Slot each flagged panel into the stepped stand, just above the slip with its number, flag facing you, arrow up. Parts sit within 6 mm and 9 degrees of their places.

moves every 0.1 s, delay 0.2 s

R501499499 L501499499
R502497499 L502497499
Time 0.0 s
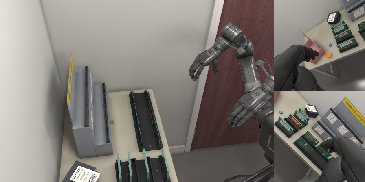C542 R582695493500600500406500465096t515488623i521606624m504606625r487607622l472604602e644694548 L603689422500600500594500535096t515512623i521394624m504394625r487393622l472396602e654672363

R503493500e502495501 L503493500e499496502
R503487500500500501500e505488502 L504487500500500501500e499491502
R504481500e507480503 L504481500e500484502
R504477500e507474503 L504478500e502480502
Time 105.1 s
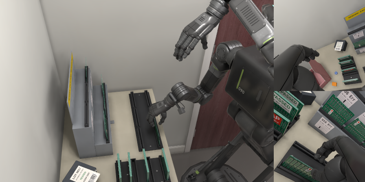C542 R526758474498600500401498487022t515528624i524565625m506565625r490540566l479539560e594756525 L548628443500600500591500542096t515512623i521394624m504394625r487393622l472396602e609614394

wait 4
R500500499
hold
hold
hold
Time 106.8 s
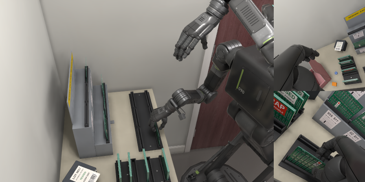C542 R529769474498600500401498487013t515533624i524563625m506560625r490540566l479539559e602757529 L548628443500600500591500542096t515512623i521394624m504394625r487393622l472396602e609614394

Rt500502500i500497500m500498500r499500500l500501500
Rt500501501m500497501r500500501l500500501
Rt499499502i501498501m500497501
Rt500502501i500497501m500496501
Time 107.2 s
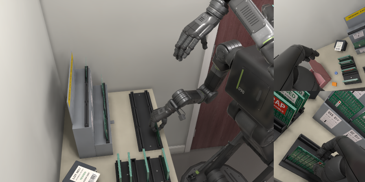C542 R529770474498600500401498487006t516538623i523559625m506557625r490540565l479539559e602757529 L548628443500600500591500542096t515512623i521394624m504394625r487393622l472396602e609614394

Rt500504500i500496500m500495500
Rt500505500i500494500m500496500
Rt500505500i500494500
Rt500502499i500497500
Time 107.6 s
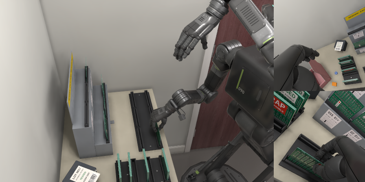C542 R529770474498600500401498487001t515539625i524556626m507553626r490540566l479539560e602757529 L548628443500600500591500542096t515512623i521394624m504394625r487393622l472396602e609614394

Rt501508497i499498498m499495497r500500499l500501499
Rt501515494i498496497m499492495r500500497l501500497
Rt502518493i498494497m499491495
Rr500500497l501501497
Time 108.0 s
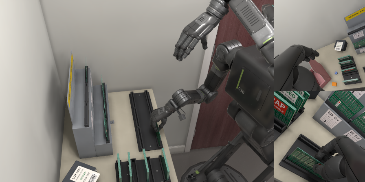C542 R529770474498600500401498487000t515540625i524553625m506552626r490540566l478539559e602757529 L548628443500600500591500542096t515512623i521394624m504394625r487393622l472396602e609614394

R501495499m499490495r500500497l501500497
R501487499l501500498
R498477499r500500497l500500498
R493469498
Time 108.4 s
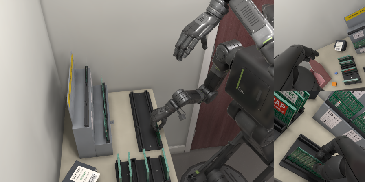C542 R529769474498600500401498487000t515541624i523553625m506552625r491540562l479539556e602757529 L548628443500600500591500542096t515512623i521394624m504394625r487393622l472396602e609614394

R484463497r500500497l500500498
R473461495501500500500
R464460493m499492496r499501498l500501498
R459460492501500501500
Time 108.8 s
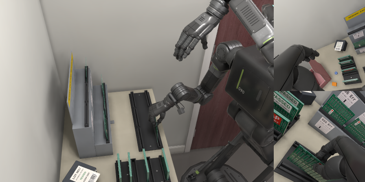C542 R525757474498600500401498487000t515541624i523553625m506551625r491540559l479539553e595756525 L548628443500600500591500542096t515512623i521394624m504394625r487393622l472396602e609614394

R457462492502500501500
R456463492502500502500t501516493r500501499l500501499
R456463492
R456464492501500502500
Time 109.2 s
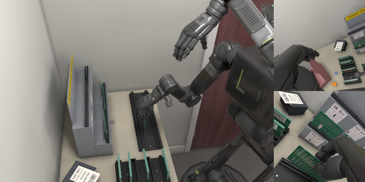C542 R508742471497600502401498487000t515541624i523553625m505552625r490541557l479541552e575750515 L548628443500600500591500542096t515512623i521394624m504394625r487393622l472396602e609614394

R456465492502500502500t501516494r500501499
R455466492502500502500
R455466492502500502500
R455467492
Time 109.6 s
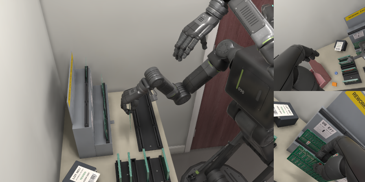C542 R490729468495600504401496486000t515541624i523553625m505552625r490542556l478541551e559738508 L548628443500600500591500542096t515512623i521394624m504394625r487393622l472396602e609614394

R455468492501500502500
R454468492501500503500
R453469491
R453471490501499502500e476450492
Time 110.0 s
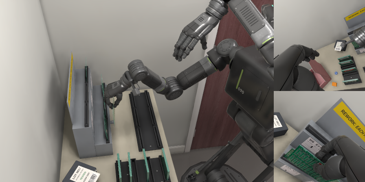C542 R472716466494600506401495486000t515541624i523553625m505552625r490542556l478541551e546723502 L548628443500600500591500542096t515512623i521394624m504394625r487393622l472396602e609614394

R453473490501500502500e478446495
R454477493
R460484494
R473494494
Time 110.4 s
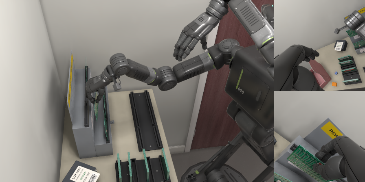C542 R453706462493599508401494486000t515541624i523553625m505552625r490542556l478541551e537704498 L548628443500600500591500542096t515512623i521394624m504394625r487393622l472396602e609614394

R485501496
hold
hold
hold
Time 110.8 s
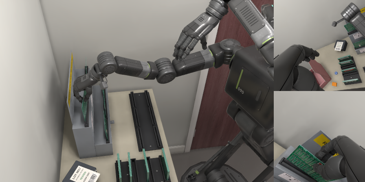C542 R442704461493599508401494486000t515541624i523553625m505552625r490542556l478541551e534689494 L548628443500600500591500542096t515512623i521394624m504394625r487393622l472396602e609614394

hold
hold
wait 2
R502498499t500516493m500491495r500501500
hold
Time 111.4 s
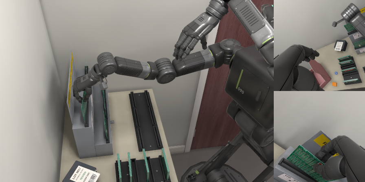C542 R442704461492599507401493486000t515541624i523553625m505552625r490542556l478541551e534689494 L548628443500600500591500542096t515512623i521394624m504394625r487393622l472396602e609614394

hold
R503500499501496500500
R503502499501493501500
R503503500500492501500
R502502500500494500500
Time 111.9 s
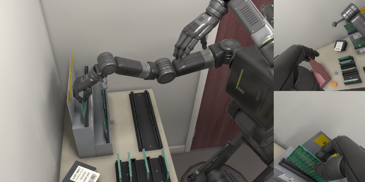C542 R442704461492599508401493485000t515541624i523553625m506551625r490543556l478541551e534689494 L548628443500600500591500542096t515512623i521394624m504394625r487393622l472396602e609614394

R502503500
R502506500
R502508500
R501507500
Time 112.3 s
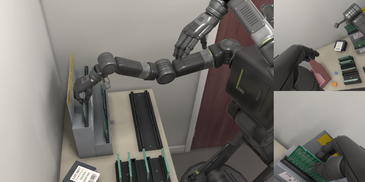C542 R442706461491599507403493477000t515541624i523553625m506551625r490543556l478541551e534691496 L548628443500600500591500542096t515512623i521394624m504394625r487393622l472396602e609614394

R502504498
R502503497
R502503498498500500500
R501505502496500500500
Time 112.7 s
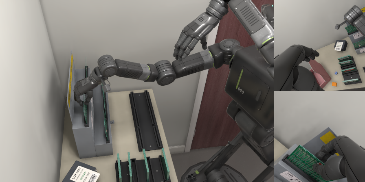C542 R442709461491599508403493477000t515541624i523553625m506551625r490543556l478541551e534694496 L548628443500600500591500542096t515512623i521394624m504394625r487393622l472396602e609614394

R501506505494500499500
R501505506493500499500
R501503504
hold
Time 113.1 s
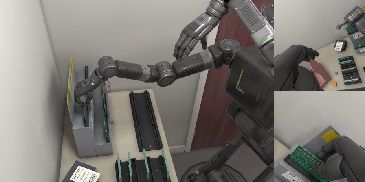C542 R442711461491600503403492477000t515541624i523553625m506551625r490543556l478541551e534696497 L548628443500600500591500542096t515512623i521394624m504394625r487393622l472396602e609614394

hold
R502499499t500512496i499495498m499494497
Rt500504499i500498499m500498499
Rt500499500i500501500m500501500
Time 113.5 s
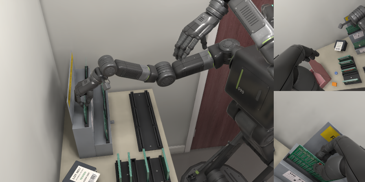C542 R442712462492600499403492477000t515541624i523553625m506551625r490543556l478541551e534697499 L548628443500600500591500542096t515512623i521394624m504394625r487393622l472396602e609614394

Rt500499500i500502500
Rt500499500i500502500m500502500
Rt500498500i500503500m500502500
Rt500494500i500506500m500508500r500499501l500499501
Rt500493500r500498504l501498503
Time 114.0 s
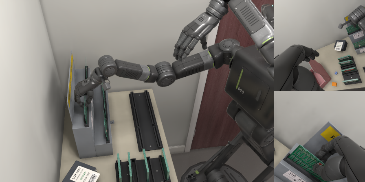C542 R442712462492600499403492477001t515539624i523555625m506554625r490543556l478541551e534698499 L548628443500600500591500542096t515512623i521394624m504394625r487393622l472396602e609614394

Rt500495500r500499503l500498505
Rr500499507
R502497500t500498500i501502500m500503500l500500502
R502490500t500496500i501504500m500504500l501500502
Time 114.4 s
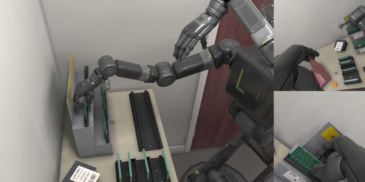C542 R442712462492600499403492477013t515532624i523561625m506561625r490541560l478539555e534698499 L548628443500600500591500542096t515512623i521394624m504394625r487393622l472396602e609614394

R502481500m500504500r500500502
R502471500r500500502l500500502
R505466502l500500502
R515464509500501500500
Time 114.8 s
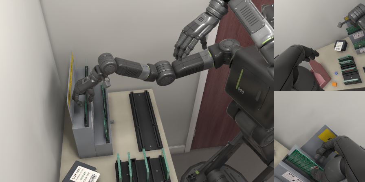C542 R442708462492600499403492477021t515529624i524564625m506565625r490541565l479539557e534696498 L548628443500600500591500542096t515512623i521394624m504394625r487393622l472396602e609614394

R526468517500503500500t500497500i500503500m500503500
R537475524500504500500t500491500i500509500m500508500
R544481527500505500500t500486500i500514500m500513500
R547486526500505499500t500483500i500516500m500516500
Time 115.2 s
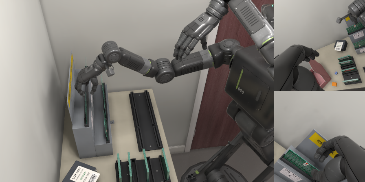C542 R449695466492600499402492480024t515527624i524566625m506567625r490541566l479539559e533693500 L548628443500600500591500542096t515512623i521394624m504394625r487393622l472396602e609614394

R545487521500504499500t500486500i499513500m500513500
R537489514
R527491507500501499500i500503500
R515495503
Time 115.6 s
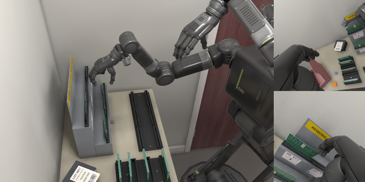C542 R465690476491600499401491485060t514509624i524584625m507584625r490541566l479539559e535703507 L548628444500600500591500542096t515512623i521394624m504394625r487393622l472396602e609614394

hold
R502499500
hold
hold
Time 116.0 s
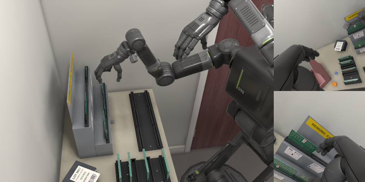C542 R470689477492600499401492486064t514507624i524586625m507586625r490541566l479539559e535705508 L548628443500600500591500542096t515512623i521394624m504394625r487393622l472396602e609614394

hold
hold
hold
hold
